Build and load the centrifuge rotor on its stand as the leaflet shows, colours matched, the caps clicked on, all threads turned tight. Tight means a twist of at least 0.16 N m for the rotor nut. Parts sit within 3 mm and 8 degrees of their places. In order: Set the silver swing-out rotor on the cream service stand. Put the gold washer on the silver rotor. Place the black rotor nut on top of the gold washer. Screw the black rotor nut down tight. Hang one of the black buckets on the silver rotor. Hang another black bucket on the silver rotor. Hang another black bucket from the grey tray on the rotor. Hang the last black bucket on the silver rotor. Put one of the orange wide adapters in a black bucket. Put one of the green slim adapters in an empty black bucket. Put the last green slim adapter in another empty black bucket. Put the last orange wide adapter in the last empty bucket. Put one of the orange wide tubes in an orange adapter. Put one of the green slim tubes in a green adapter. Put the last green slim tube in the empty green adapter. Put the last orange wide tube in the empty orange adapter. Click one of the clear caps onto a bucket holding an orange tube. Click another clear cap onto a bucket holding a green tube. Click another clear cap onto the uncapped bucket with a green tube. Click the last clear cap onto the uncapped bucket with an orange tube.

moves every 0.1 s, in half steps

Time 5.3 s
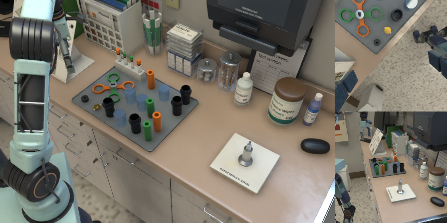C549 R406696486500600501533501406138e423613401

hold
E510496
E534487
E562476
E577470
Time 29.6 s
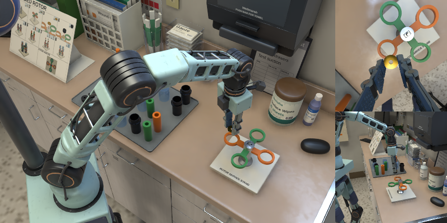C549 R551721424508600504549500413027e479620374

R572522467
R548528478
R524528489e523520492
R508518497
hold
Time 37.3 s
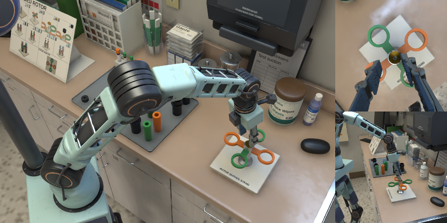C549 R560727421520597512549500413043e480621370

R422476542498498504500
R410490545498498504500e456472517
R407500547498498504500e459476518
R407506547496498505500e462478523
R404508551e465482523
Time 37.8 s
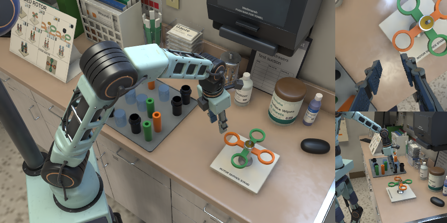C549 R535726434517598510551500414043e468613375

R403510550498498504500e467484522
R406510546499496506500e469488523
R408510549499496506500
R406508550498498504500
R403508550498498504500
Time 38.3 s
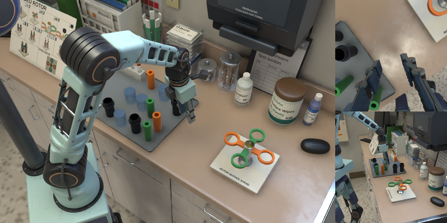C549 R512728446515599509552500415043e459610382

R405510549499498506500
R407510547497498507500
R405510549
R408510549498498504500
R408508549498496504500
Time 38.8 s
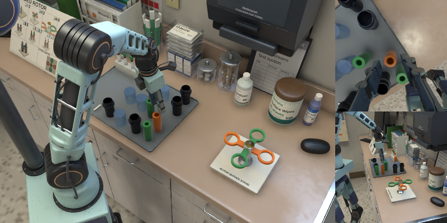C549 R483731461511599506554499416043e454609389

R408508549499496506500
R405510549499498506500
R403510550e507512539
R406510550498498504500
R408510549499496506500
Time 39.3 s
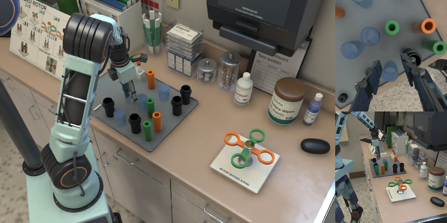C549 R457733475507600504556499417043e454612400

R407510547
R403510550499498503500
R406510550498498504500
R406512550499498506500
R407514547499498506500
